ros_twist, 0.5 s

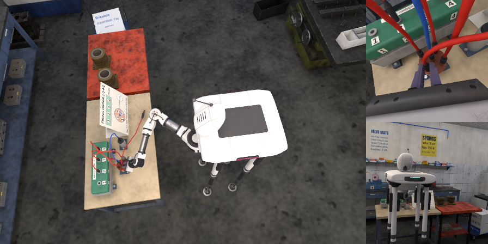R 809 22 131, 65 -18 -73, -25 -97 1, 14. Base. Camera 352 579 2018, -2 -42 -91, -99 12 -3

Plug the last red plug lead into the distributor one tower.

twist: {linear: {x: -0.002, y: 0.001, z: -0.025}, angular: {x: 0.00, y: 0.00, z: 0.00}}
gripper: {position: 0.000}
cmd_vel: {linear: {x: 0.000, y: 0.000}, angular: {z: 0.000}}
